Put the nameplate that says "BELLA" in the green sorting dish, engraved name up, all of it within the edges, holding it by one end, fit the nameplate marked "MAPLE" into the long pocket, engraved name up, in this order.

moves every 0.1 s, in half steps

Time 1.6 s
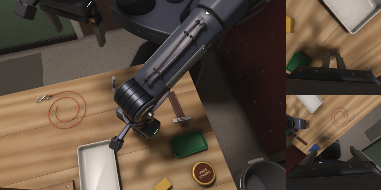C565 R462603342500600500408500539110e457542420 L497659298500600500421500562020e551567345

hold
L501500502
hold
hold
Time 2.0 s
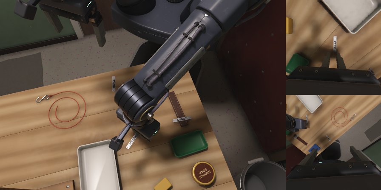C565 R462603342500600500408500539110e457542420 L496659297500600500422500563020e550567344

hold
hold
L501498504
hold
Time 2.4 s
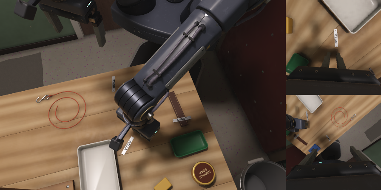C565 R462603342500600500408500539110e457542420 L496659298500600500422500563020e550567344

hold
L500498500500498500500
L487496491500490500500
L475494484500480500500
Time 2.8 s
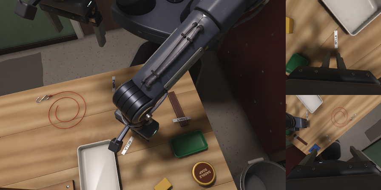C565 R462603342500600500408500539110e457542420 L495659296500600500419500559020e549568344

L470498483500480500500
L478502488500484500500
L488502493500490500500
hold
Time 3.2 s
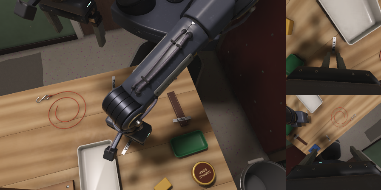C565 R462603342500600500408500539110e457542420 L491659294500600500413500550020e544571343

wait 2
L500500500
L500504500
L501508502
L502510501
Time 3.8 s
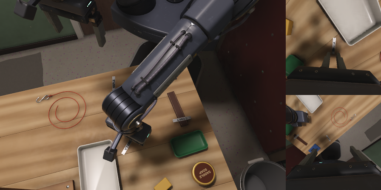C565 R462603342500600500408500539110e457542420 L490660294500600500413500550020e544572343

L502508501
L501508502
L501510502500498500500
L501510502
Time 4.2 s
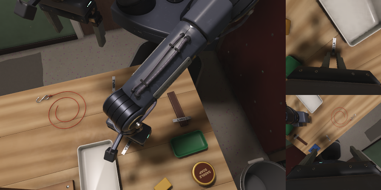C565 R462603342500600500408500539110e457542420 L490662294500600500413500550020e544573342

L500508500
L500504500
L502502501
L502502501
